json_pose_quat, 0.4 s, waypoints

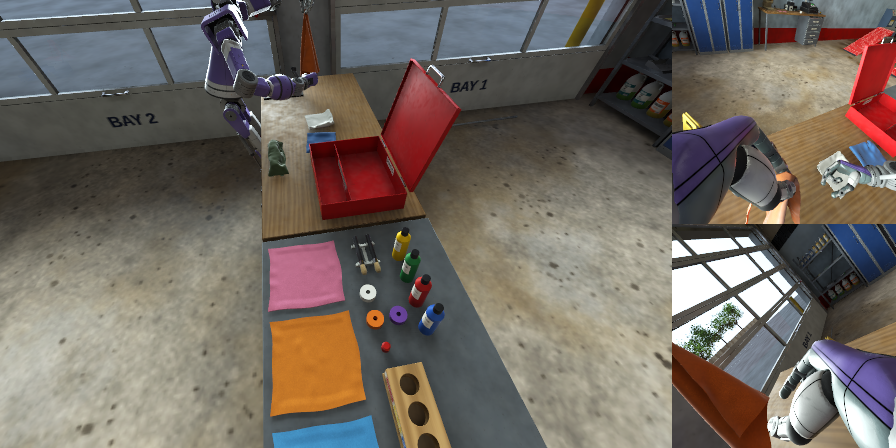R 402 -132 1049, -11 97 -21, 99 11 0, 13, tips 15 27 124, 15 67 125, 6 43 74, -10 40 66. L 429 59 1306, -37 -52 -77, -92 29 25, 0, tips 15 -41 123, 18 -54 124, 6 -45 63, -10 -43 55. Base. Camera 262 -1851 1734, 10 64 -76, 98 -18 -2
{"right": {"position": [0.402, -0.132, 1.049], "rotation": [0.471, -0.518, -0.579, -0.418], "gripper": 0.013, "thumb": [0.015, 0.027, 0.124], "index": [0.015, 0.067, 0.125], "middle": [0.006, 0.043, 0.074], "ring": [-0.010, 0.040, 0.066]}, "left": {"position": [0.429, 0.059, 1.306], "rotation": [0.326, 0.589, -0.734, 0.091], "gripper": 0.000, "thumb": [0.015, -0.041, 0.123], "index": [0.018, -0.054, 0.124], "middle": [0.006, -0.045, 0.063], "ring": [-0.010, -0.043, 0.055]}, "base": [0.000, 0.000, 0.000]}

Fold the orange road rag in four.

{"right": {"position": [0.402, -0.128, 1.048], "rotation": [0.438, -0.561, -0.539, -0.451], "gripper": 0.014, "thumb": [0.015, 0.026, 0.125], "index": [0.014, 0.067, 0.125], "ring": [-0.010, 0.040, 0.065]}, "left": {"position": [0.430, 0.064, 1.306], "rotation": [0.314, 0.667, -0.663, 0.127], "thumb": [0.017, -0.056, 0.117], "index": [0.019, -0.039, 0.117], "ring": [-0.010, -0.043, 0.056]}}
